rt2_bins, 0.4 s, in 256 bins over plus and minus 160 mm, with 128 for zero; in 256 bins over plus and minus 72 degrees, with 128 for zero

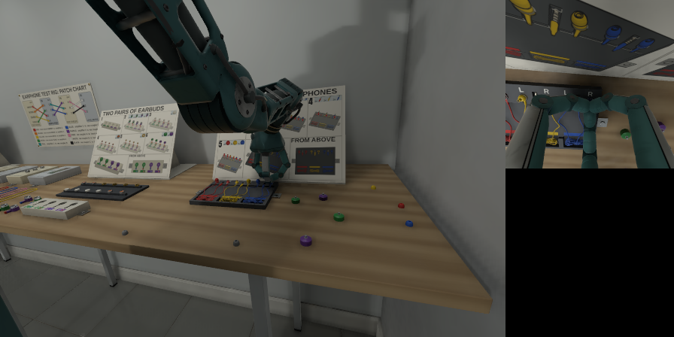R 371 416 20, 1 0 -100, 53 -85 0, 0, tips 0 -8 136, 6 4 135, -7 4 135. Base. Camera 195 -172 255, 20 93 -30, 97 -24 -10

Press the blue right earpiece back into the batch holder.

0 128 128 129 128 128 128 255 128 133 124 122 124 122 135 124 122 128 128 128
